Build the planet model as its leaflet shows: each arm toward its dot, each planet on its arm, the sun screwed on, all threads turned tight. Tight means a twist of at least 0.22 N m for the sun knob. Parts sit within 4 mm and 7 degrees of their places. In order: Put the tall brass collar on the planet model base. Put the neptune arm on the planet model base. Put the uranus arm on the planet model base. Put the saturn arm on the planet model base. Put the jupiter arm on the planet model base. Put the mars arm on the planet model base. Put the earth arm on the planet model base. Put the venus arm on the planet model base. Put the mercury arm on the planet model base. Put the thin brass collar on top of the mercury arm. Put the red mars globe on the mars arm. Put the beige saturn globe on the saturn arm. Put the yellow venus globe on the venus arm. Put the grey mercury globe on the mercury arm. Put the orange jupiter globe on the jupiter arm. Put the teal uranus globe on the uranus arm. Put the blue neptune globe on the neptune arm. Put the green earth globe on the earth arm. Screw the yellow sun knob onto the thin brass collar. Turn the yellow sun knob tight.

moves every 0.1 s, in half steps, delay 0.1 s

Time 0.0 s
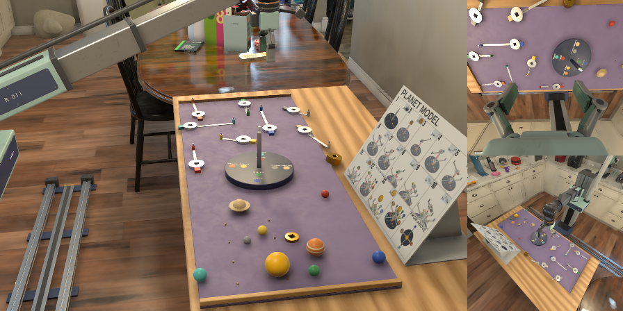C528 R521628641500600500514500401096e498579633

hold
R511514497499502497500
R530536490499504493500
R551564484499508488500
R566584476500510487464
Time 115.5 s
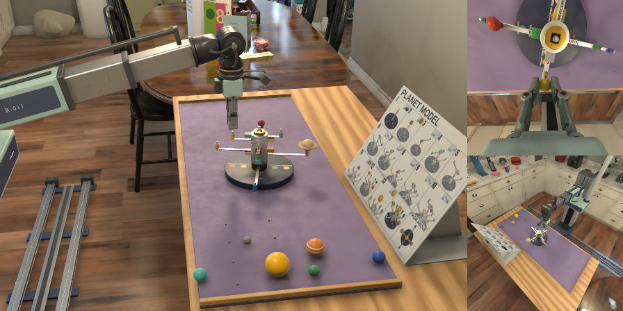C528 R495664608500600500514500401022e471612603

R500524500
R500518500
R500514500
hold
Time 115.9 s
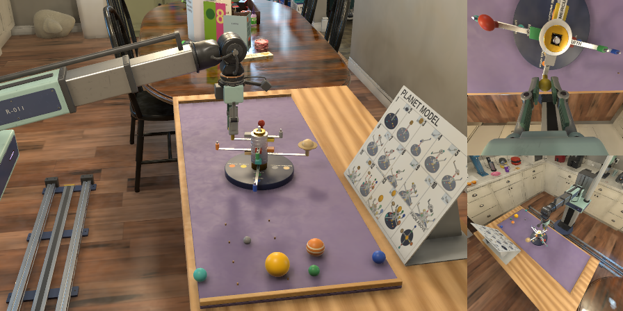C528 R495668608499600500514500401022e472615603

hold
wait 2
R500500500500500500516
hold
hold
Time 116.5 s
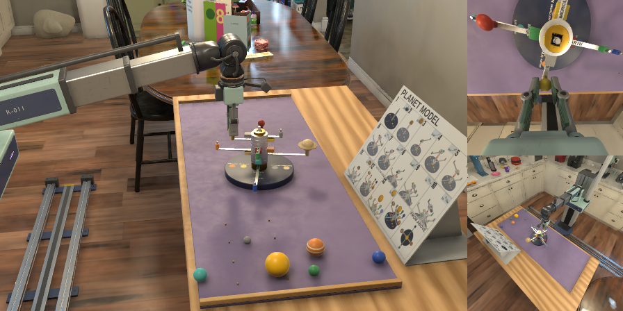C528 R495669608499600500514500401022e472616603

hold
hold
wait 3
R500466500
R499436493
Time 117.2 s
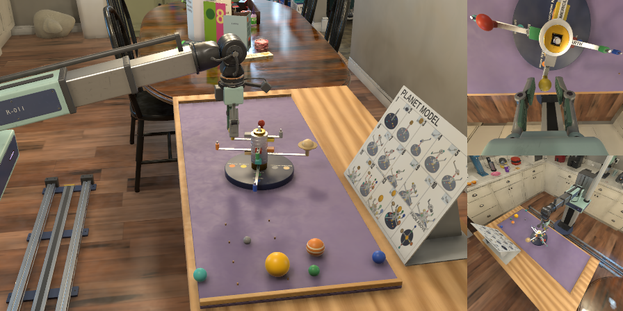C528 R495669608499600500514500401038e472616603

R505428460
R507448420
R513488387
R512522371500500500495
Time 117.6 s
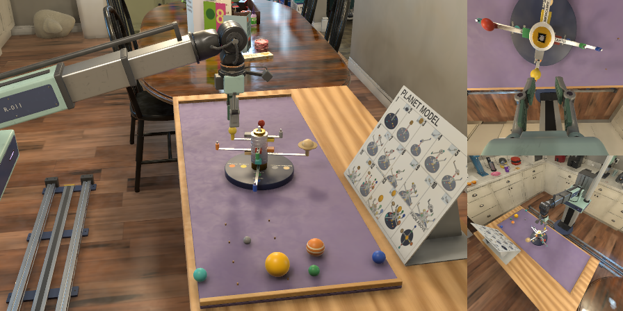C528 R496659600499600500514500401038e472608598

R512546367
R514558368
R514560368
R514560368
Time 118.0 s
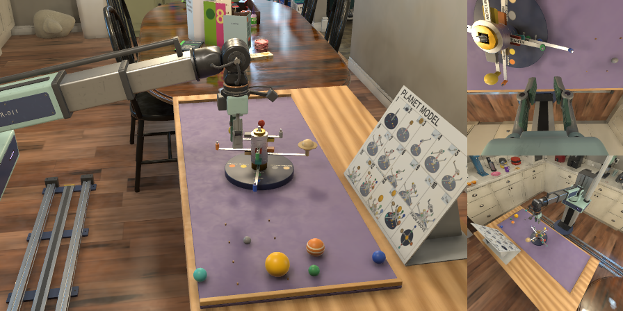C528 R498666578499600501514501401033e474612579

R513560365
R513560365
R512560367
R514560368498500499500
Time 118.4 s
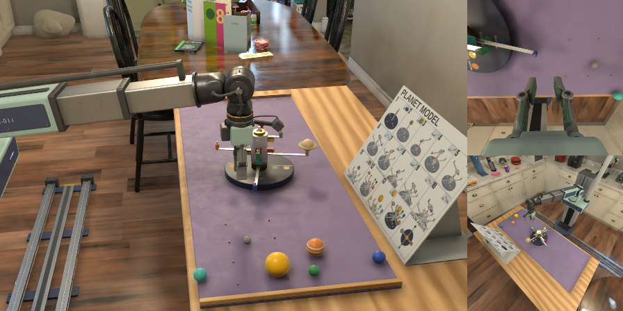C528 R500676556499600501514501401033e476621560

R514560368
R513560370
R512556380
R510548397
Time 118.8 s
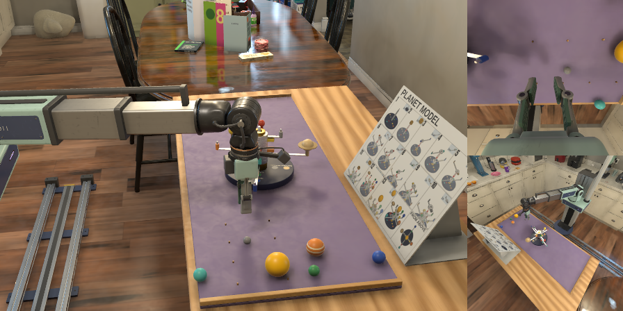C528 R503686534499600500514501401033e478630541

R506530431
hold
hold
hold
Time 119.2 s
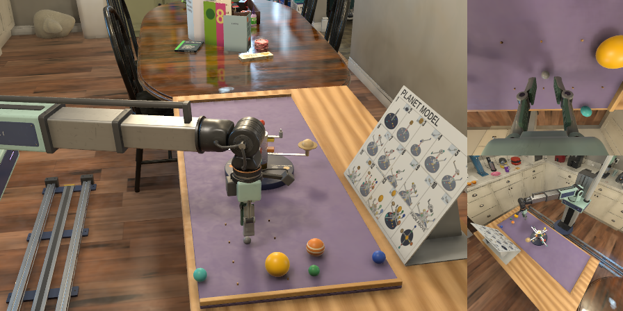C528 R503691523499600500514500401033e480635529

R500500500
hold
R500512500
R500536500
R500552500501500498492
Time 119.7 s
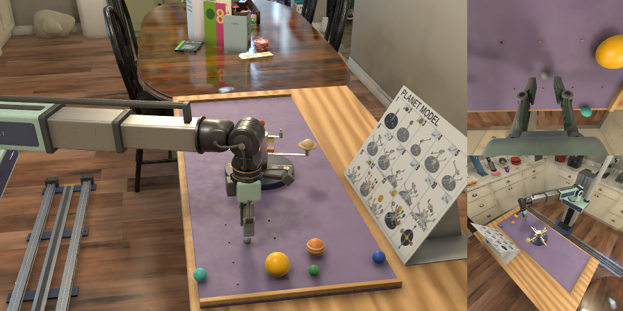C528 R503692522499600500514500401033e480636529

R500550500
R500536500
hold
hold
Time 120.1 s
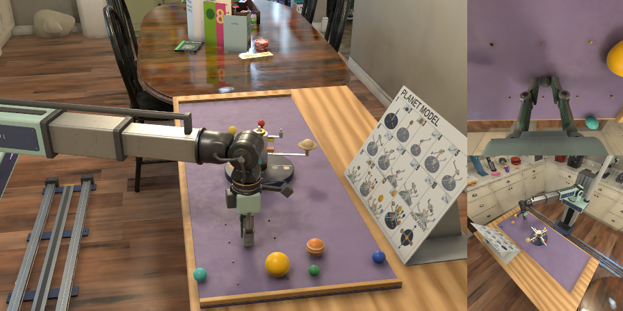C528 R503700522500600500514500401025e479642529

R500502500
R500500500500500500494
hold
hold
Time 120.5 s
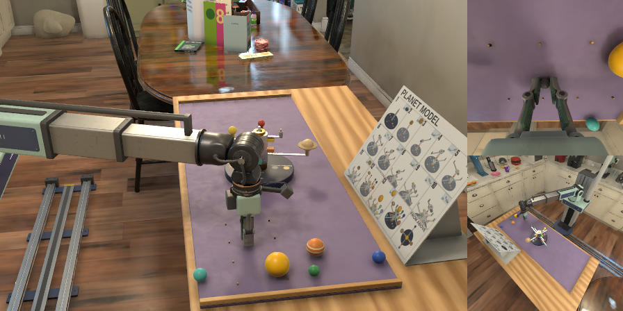C528 R503700522500600500514500401019e479643529

hold
R500500500500500500481
hold
hold
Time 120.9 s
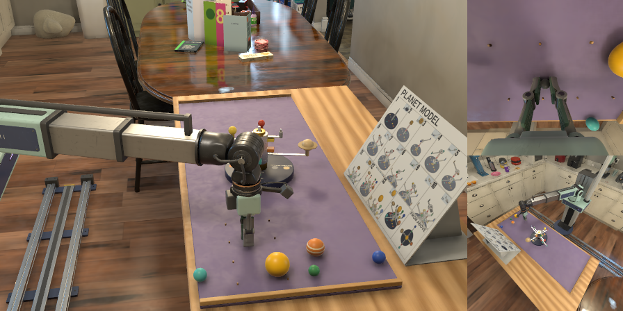C528 R504700522500600500514500401017e479643529

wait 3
R502470505
R505440516
R514420548
R523422582
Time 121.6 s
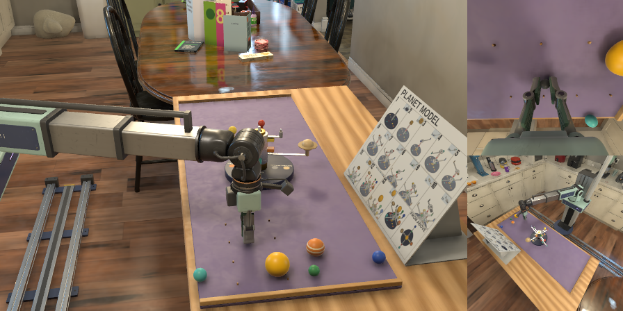C528 R504696523500600500514500401016e479640529

R532434609
R537442620
R538446623
R539446626
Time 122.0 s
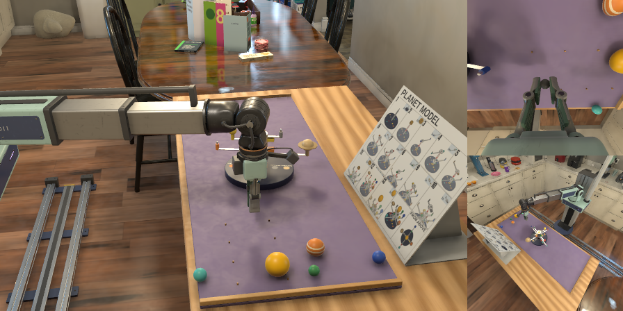C528 R508684539500600500514500401016e484629543

R537448625
R539448626
R539448626
R539448626
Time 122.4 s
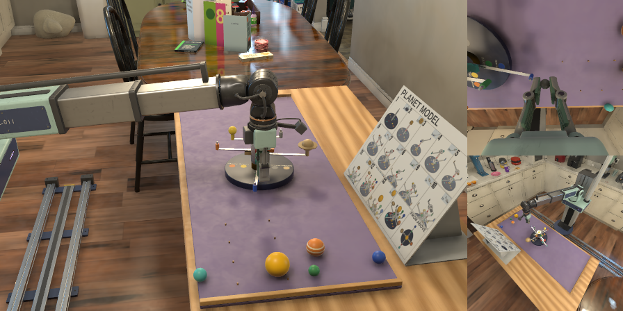C528 R515675560500600500514500401016e490621561

R537446625
R537446625
R536450627
R539456626
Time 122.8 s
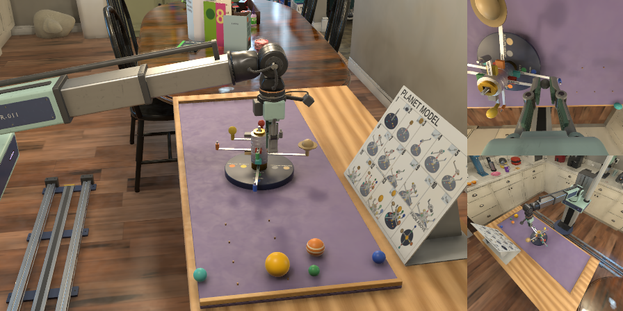C528 R521666581500600500514500401016e497613579

R536472618
R531490601
R520502566
R509504534
